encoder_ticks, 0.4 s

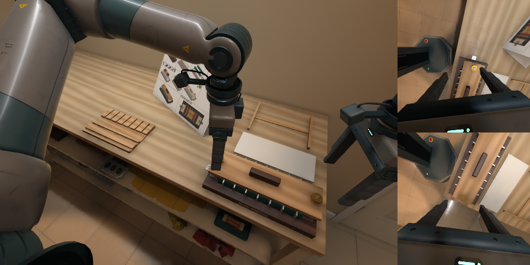R joints 95 51 -78 133 -78 99 167, 438 -228 186, 0 0 -100, 99 11 0, 99. L joints 110 27 -97 126 -74 82 -161, 442 67 187, 0 0 -100, 98 21 0, 100. Torso joints 699. Base. Camera 133 22 566, 67 20 -72, 29 -96 0
3125,2628,1160,3563,1165,3177,3948,99,3299,2351,946,3476,1204,2979,215,100,699,0,0,2048

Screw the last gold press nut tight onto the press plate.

done
